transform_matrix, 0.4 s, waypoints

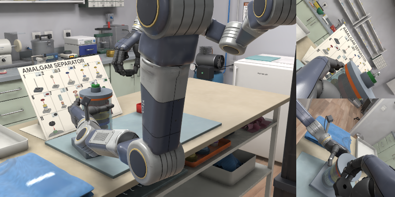R 551 -133 281, 0 0 -100, 22 98 0, 35, tips 15 21 124, 23 70 125, 6 70 125, -10 43 56, -22 42 51. L 599 -15 180, 34 -93 11, -94 -34 0, 96, tips 15 18 120, 21 -110 122, 4 -112 122, -12 -113 118, -28 -110 98. Base. Camera -280 663 515, 65 -70 -28, -73 -68 0
right matrix: -0.976 0.219 0.002 0.551 0.219 0.976 0.000 -0.133 -0.002 0.000 -1.000 0.281; gripper: 0.035; thumb: 0.015 0.021 0.124; index: 0.023 0.070 0.125; middle: 0.006 0.070 0.125; ring: -0.010 0.043 0.056; little: -0.022 0.042 0.051
left matrix: -0.034 -0.939 0.342 0.599 0.101 -0.343 -0.934 -0.015 0.994 0.003 0.106 0.180; gripper: 0.096; thumb: 0.015 0.018 0.120; index: 0.021 -0.110 0.122; middle: 0.004 -0.112 0.122; ring: -0.012 -0.113 0.118; little: -0.028 -0.110 0.098
base: 0.000 0.000 0.000

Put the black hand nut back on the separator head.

right matrix: -0.998 -0.069 -0.001 0.582 -0.069 0.998 0.001 -0.078 0.001 0.002 -1.000 0.291; gripper: 0.020; thumb: 0.016 0.035 0.121; index: 0.023 0.064 0.123; middle: 0.006 0.063 0.123; ring: -0.011 0.043 0.056; little: -0.021 0.041 0.051
left matrix: -0.034 -0.939 0.341 0.599 0.101 -0.343 -0.934 -0.015 0.994 0.003 0.106 0.180; thumb: 0.015 0.018 0.119; index: 0.021 -0.115 0.120; middle: 0.004 -0.112 0.123; ring: -0.013 -0.113 0.119
